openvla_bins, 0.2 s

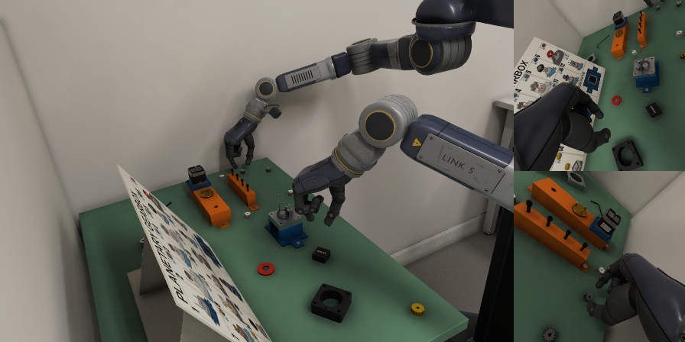R -48 -25 1261, 9 88 47, -90 27 -35, 14, tips 15 26 124, 15 67 126, 7 44 75, -10 40 66, -21 39 59. L 114 84 745, 9 88 47, 87 16 -46, 8, tips 15 -30 124, 15 -64 125, 6 -43 74, -10 -40 65, -22 -39 60. Base. Camera 607, -9 -88 -47

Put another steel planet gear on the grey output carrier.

128 135 131 128 128 128 37 128 128 128 128 128 128 128 128 128 128 128 128 128 128 128 128 128 128 128 128 128 23 128 128 128 128 128 128 128 128 128 128 128 128 128 128 128 128 128 128
